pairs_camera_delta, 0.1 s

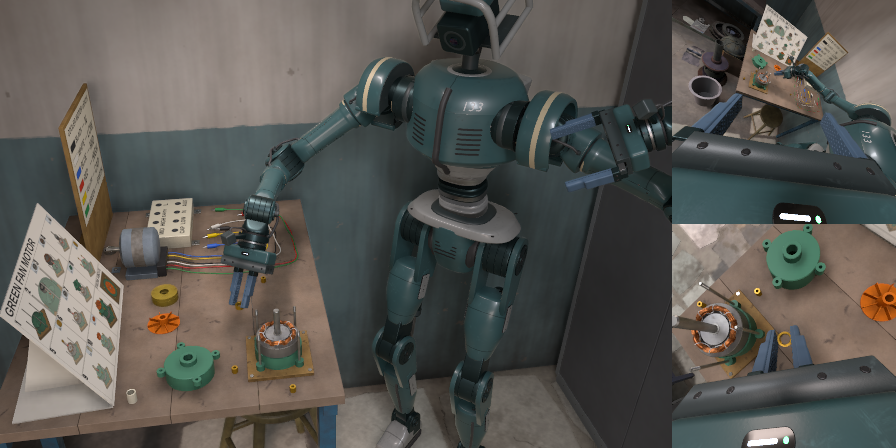R -215 172 1439, -21 98 -5, -93 -19 32, 19. L 394 -113 1112, -89 28 36, -2 -81 58, 110. Base. Camera 973, 0 -86 -51

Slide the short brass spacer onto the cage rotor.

R: position x=+25 y=-21 z=-37 rotation rx=+0.1 ry=+0.0 rz=-0.1 grip=-9 | L: position x=+0 y=+0 z=+0 | base forward=+0 left=+0 turn_left=+0.0
